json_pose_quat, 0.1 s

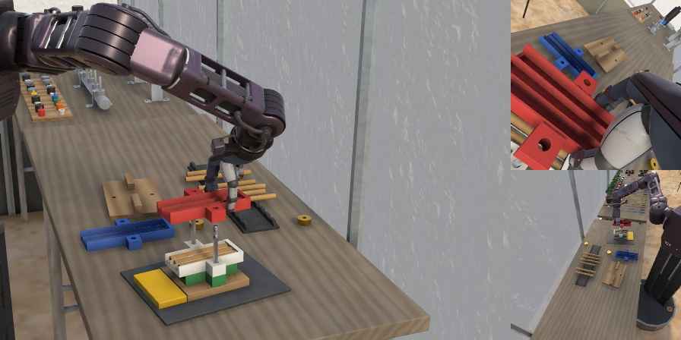R 44 -496 156, -3 3 -100, 69 72 0, 53, tips 14 10 104, 20 77 108, 5 75 105, -9 36 47, -18 35 42. Base. Camera -1139 -860 676, 91 23 -35, 26 -97 2
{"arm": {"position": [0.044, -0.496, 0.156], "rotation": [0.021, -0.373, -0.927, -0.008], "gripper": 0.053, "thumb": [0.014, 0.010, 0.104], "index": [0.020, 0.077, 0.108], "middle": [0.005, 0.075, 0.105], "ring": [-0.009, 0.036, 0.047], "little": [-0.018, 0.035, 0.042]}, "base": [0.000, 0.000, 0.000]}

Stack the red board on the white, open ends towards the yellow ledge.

{"arm": {"position": [0.045, -0.496, 0.154], "rotation": [0.021, -0.369, -0.929, -0.009], "gripper": 0.038, "thumb": [0.014, 0.038, 0.099], "index": [0.019, 0.069, 0.108], "middle": [0.005, 0.054, 0.101], "ring": [-0.009, 0.037, 0.047]}}
